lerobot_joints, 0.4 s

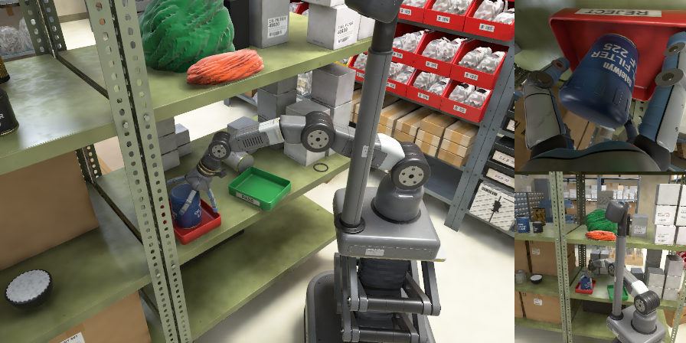R joints -90 62 47 3 40 -92, 13 645 95, -3 52 -86, -100 -1 3, 108, tips 0 -61 123, 96 0 109, 0 61 123, -91 0 113. Torso joints 51. Camera -916 351 861, 82 6 -57, 8 -100 0
{"j1.pos": -90.0, "j2.pos": 62.3, "j3.pos": 46.9, "j4.pos": 2.9, "j5.pos": 39.7, "j6.pos": -92.0, "grip.pos": 86, "thumb_x.pos": 0.0, "thumb_y.pos": -60.5, "thumb_z.pos": 123.1, "index_x.pos": 95.5, "index_y.pos": 0.0, "index_z.pos": 108.8, "middle_x.pos": 0.0, "middle_y.pos": 61.0, "middle_z.pos": 123.3, "ring_x.pos": -91.1, "ring_y.pos": 0.0, "ring_z.pos": 112.9, "t1.pos": 50.8}

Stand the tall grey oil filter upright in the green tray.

{"j1.pos": -90.2, "j2.pos": 57.6, "j3.pos": 52.1, "j4.pos": 0.8, "j5.pos": 42.8, "j6.pos": -91.3, "grip.pos": 86, "thumb_x.pos": 0.0, "thumb_y.pos": -60.6, "thumb_z.pos": 123.0, "index_x.pos": 95.6, "index_y.pos": 0.0, "index_z.pos": 108.9, "middle_x.pos": 0.0, "middle_y.pos": 60.9, "middle_z.pos": 123.4, "ring_x.pos": -94.0, "ring_y.pos": 0.0, "ring_z.pos": 110.2, "t1.pos": 50.9}
